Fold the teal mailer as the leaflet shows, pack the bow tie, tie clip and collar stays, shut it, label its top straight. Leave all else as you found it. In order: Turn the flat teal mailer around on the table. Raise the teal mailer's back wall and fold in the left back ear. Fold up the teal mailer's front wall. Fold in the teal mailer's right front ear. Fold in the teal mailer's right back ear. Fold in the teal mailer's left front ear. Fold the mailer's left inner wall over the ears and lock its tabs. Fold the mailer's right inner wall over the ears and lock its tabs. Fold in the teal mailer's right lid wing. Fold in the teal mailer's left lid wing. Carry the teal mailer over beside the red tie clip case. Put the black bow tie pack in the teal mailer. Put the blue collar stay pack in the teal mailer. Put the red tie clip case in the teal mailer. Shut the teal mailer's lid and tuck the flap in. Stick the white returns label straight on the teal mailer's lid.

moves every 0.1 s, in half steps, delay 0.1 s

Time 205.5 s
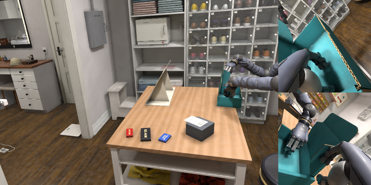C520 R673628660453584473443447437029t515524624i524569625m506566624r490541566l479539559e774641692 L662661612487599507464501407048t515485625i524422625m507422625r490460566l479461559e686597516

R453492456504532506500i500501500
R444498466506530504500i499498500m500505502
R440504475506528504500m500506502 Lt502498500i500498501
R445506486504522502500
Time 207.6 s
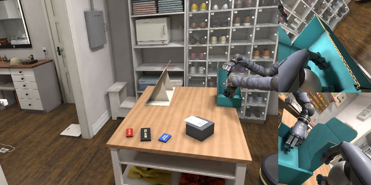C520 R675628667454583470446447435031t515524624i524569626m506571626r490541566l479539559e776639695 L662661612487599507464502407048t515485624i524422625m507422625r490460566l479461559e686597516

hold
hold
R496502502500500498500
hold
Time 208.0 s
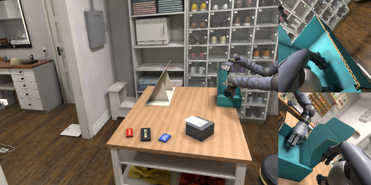C520 R675629670455583468448446433030t515524624i524569626m506569625r490541566l479539559e775637696 L662661612487599507464502407048t515485624i524421625m507422625r490460566l479461559e686597516

R494504502
Le504524500
Le508542499
Le512554497
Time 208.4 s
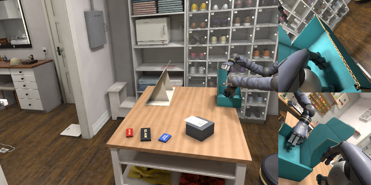C520 R675629670456584468448447433030t515524624i524569626m506569625r490541566l479539559e775637696 L662661612487599507464502407048t515485624i524422625m507422625r490460566l479461559e686598516

Le516560497
Li501500501e518560499
Le518558503
Le520558506
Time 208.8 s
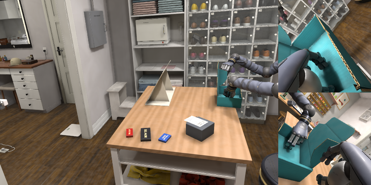C520 R675629670456584468448447433030t515524624i524569626m506569625r490541566l479539559e775637696 L662661612487599507464502407048t515485624i524421625m507422625r490460566l479461559e688608516

Le522556506
Li500500501
hold
hold
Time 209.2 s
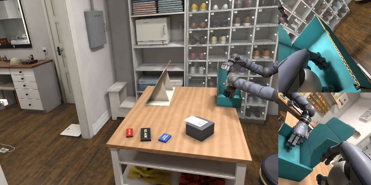C520 R675629670456584468448447433030t515524624i524569626m506569625r490541566l479539559e775637696 L662661612487599507464502407048t515485624i524422626m507422625r490460566l479461559e691616517

R504506496504500498500t500495500i500506499m500506500 L498526496t501495500i500505500m500504500
R517508491508500497500t500491500i500509499m500509500 L498520496t500495500i500506499
R535512483517500493500i500508500 L498508496m500504500
R552518472525500490500 L498494496m500504501
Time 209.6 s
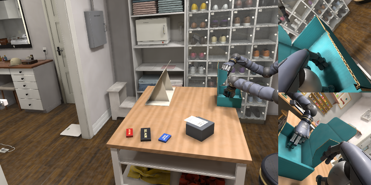C520 R677629670457585470447449432039t514520624i524574625m506574625r490541566l479539559e777637697 L662661612487599507464502407047t515485624i524422626m507424625r490460566l479461559e691616517

R563520461533500486500 L500462498t500495500i500505500m500504500
R562520451533500484500 L502428500t500496500i500504500m500504500
R537520439529500486500 L504416500t500496500m500503500
R505520428525498488500 L500422494i500501500m500502500
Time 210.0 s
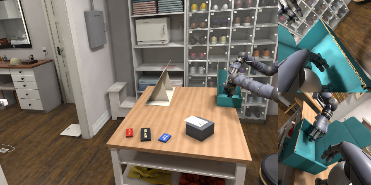C520 R690634662465593490443471423048t514515624i524578626m506578625r490541566l479539559e784635701 L662654612487599506464501407035t515479624i524429625m507429625r490460566l479461559e690612516

R478520420521498486500 L491442465t501491498i500504499m500505498r500500498l500499498
R464520415517498485500 L481464434t500498500i500501500m500501500r500501500l501500500
R462522419515498489500 L472476416504500496500t500494499i500503500m500503500r500500498l500500499
R463528433513498493500 L469478409513498493500t499503501i500499501m500498501r500500501l500500501
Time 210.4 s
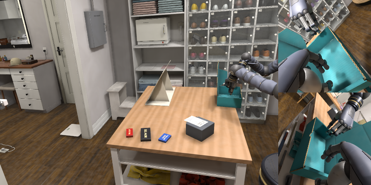C520 R687638646475597506442490419048t514515624i524578626m506578625r490541566l479539559e770634696 L660640604487599506464500407025t516472623i524432625m507433624r490460565l479461558e689607511

R463540461 L465474411521492490500l500500501
R463550483502500498500 L459470413529488486500e531502430
R464556493 L456470414535486483500t500502500i500499500m500499500
R466558497 L454472420535486483500
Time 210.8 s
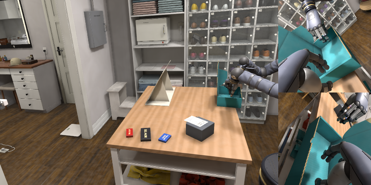C520 R679647637479597511442497418048t514515624i524578626m506578625r490541566l479539559e761636689 L653634586494598520469517406028t515475624i524431626m507431625r490460566l478461559e695607496

R472552498 L446480444529486484500
R480546500 L436488475525486488500
R488538503 L425498510519488493500
R494532506 L417504532514488497500
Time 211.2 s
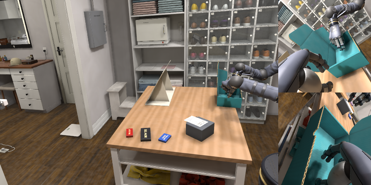C520 R673658636479597512442497418048t514515624i524578626m506578625r490541566l479539559e761639685 L641629574501591542483542411030t515476624i524431625m507431625r490460566l479461559e698610492

R500528504 L415506542512490497500
R502526504 L422506544510490497500
R504532506i500501500 L454504553508492499500e477486562
R502538506t502500501e511514493 L487506559
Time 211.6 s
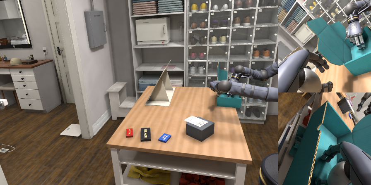C520 R672661636477597511442496418048t514515624i523577625m506578625r490541566l479539559e762640685 L624630582501585552491552415030t515476624i524431625m507431625r490460566l479461559e690609510

R502540506i501501500e511514493 L502506548
Re508510495 L506504533
Rt504499502i502501501 L501504516500498500500
L495506508
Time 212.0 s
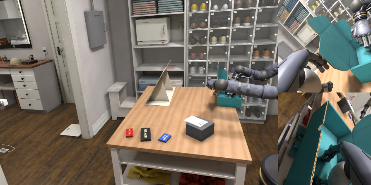C520 R672661637477597512442496419047t513516624i523578625m506578625r490541566l479539559e762641684 L624630591499585553492553416030t515476624i524431625m507431625r490460566l479461559e689609514

hold
Rt505498501
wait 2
Rt505498500 L492504503
Rt506498500i502502500 L490506505
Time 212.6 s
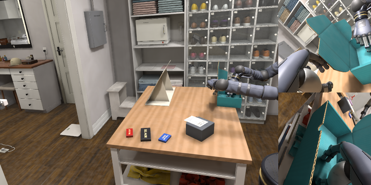C520 R672661636477597512442496419047t513516625i523578625m506578625r490541566l479539559e762641684 L624630592499585553493553416030t515476624i524431625m507431625r490460566l479461559e689610514

L487508507
Rt506498501i502502501
R502540506t506498501i502502501
hold
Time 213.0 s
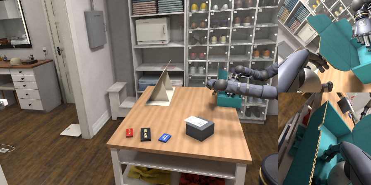C520 R672661637477597512442496419047t514516624i524578625m506578625r490541566l479539559e762641684 L623630592499584553493553416030t515476624i524431625m507431625r490460566l479461559e689609516

Rt506498501
L498504502
Rt507497501 L506504498
L517504493500500500500
L531504486500498502500
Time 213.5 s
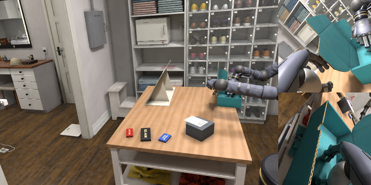C520 R672661637477597512442496419047t514516624i524578625m506578625r490541566l479539559e762641684 L624630592499585553492553416030t515476624i524431625m507431625r490460566l479461559e690610514

L545506485500498502500
L551506486500498504500
L553504494500498504500
Ri501503501 L552502508502498506500e528508450
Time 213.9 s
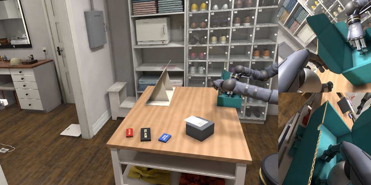C520 R672661637477597512442496418048t515515624i524578625m506578625r490541566l479539559e762641684 L634631588496585553493553415030t515476624i524431625m507431625r490460566l479461559e696615501

Rt507497501 L548498524502498506500
Ri501504501 L543492537502496506500
L534488549500490506500i501496500
L520486556500480506500
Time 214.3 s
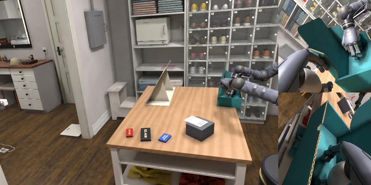C520 R672661636477597511442496418048t515515624i524577626m506578625r490541566l479539559e762641684 L645630591490584554493553416029t515476624i523434625m507431625r490460566l479461559e700616493

L508486559500472506500i502495500
Ri501505500 L499492564500470506500i501499500m500496501
Rt508498501 L487498565499470508500i500501500m500494501
L475502562499472508500m500494501
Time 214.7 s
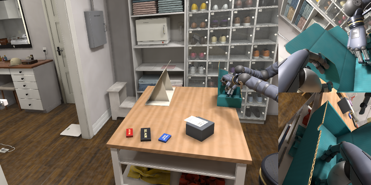C520 R672661637477597512442496418048t514515624i524577626m506578625r490541566l479539559e762641684 L648626602476583550506553415029t515476624i525429625m506435624r490460566l479461559e699613492

L470506554500474506500m501494502
Rt508496501i501504501 L471506542500480504500m501495502e485506535
L478506526500488502500
L483504513
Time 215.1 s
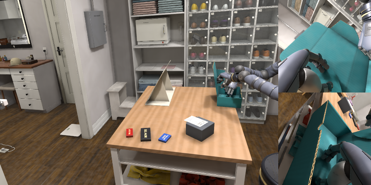C520 R672661637477597512442497418047t515517625i524579625m506578625r490541566l479539559e762640684 L643626613464582544519553418030t515475624i524431625m507431625r490460566l479461559e696613500

hold
Rt508495500
Lm499497501
Rt509495500 L494506500
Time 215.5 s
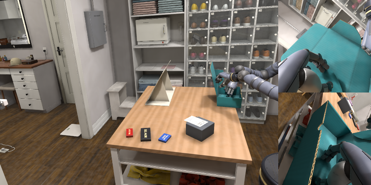C520 R672661637477597512442496418047t515516624i524578626m506578625r490541566l479539559e762641684 L642626614462582544520553418030t515475624i524431625m507430625r490460566l479461559e695613501

Ri501505500 L499506492498504498500
Rt509495501 L502506476498512496500
L510506453500520494500
L513506435501528492500
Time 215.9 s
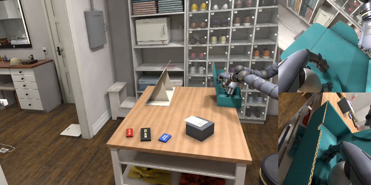C520 R672661637477597511443496418047t515516624i524579625m506578625r490541566l479539559e762641684 L644626610466582546516553417031t515475624i524431625m506428626r490460566l479461559e696612498

L510508427501532492500m500500499
Rt509494501 L498508428501534492500m500501499
L477510436501532492500m500502499
L462512447501526492500m500502500
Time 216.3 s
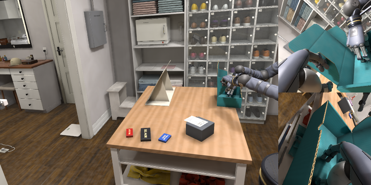C520 R672661637477597512442496418047t515516624i524578625m506578625r490541566l479539559e762641684 L646627594481583552499553415031t515476624i524431625m506429625r490460566l479461559e701611489

L465512465499518492500
Rt510494501 L473510480498512496500
hold
hold
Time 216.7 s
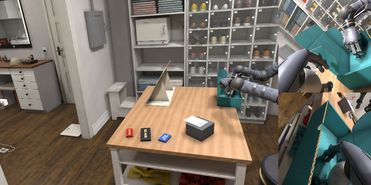C520 R672661637477597512442496418048t515516624i524578625m506578625r490541566l479539559e762641684 L641629587490584554491553416030t515476624i524431625m506430625r490460566l479461559e699613492

Ri500505501
Rt510493501 L494504504500500498500
hold
hold
R502534504t504501501i500497501m500495500 L504506502496500502500
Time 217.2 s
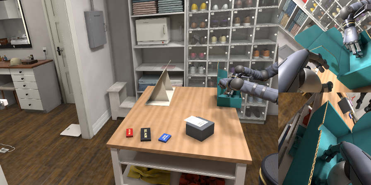C520 R672661637477597512443496418048t515516624i524578625m506578625r490541566l479539559e762640684 L641629587491584554491553416030t515476624i524431625m506430625r490460566l479461559e699613492

R500528504t502503500i500496500 L514506501492502503500
R500518502t501504500i500495500 L530508496484504505500
R502504500t501505500i500494500m500495500 L549512494477508506500
R510482501i500495500 L567514493471510508500e508468469
